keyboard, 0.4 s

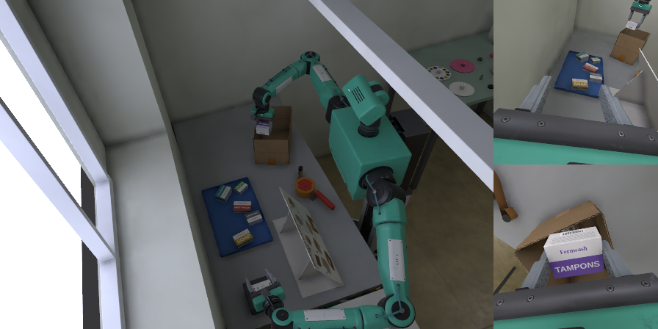R -24 1358 1444, 0 100 0, -94 0 34, 69. L -71 1304 594, -38 26 89, 92 1 39, 70. Base. Camera 1635, -6 75 66, 100 8 0

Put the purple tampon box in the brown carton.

R> d42 f22 w100 q11 x3
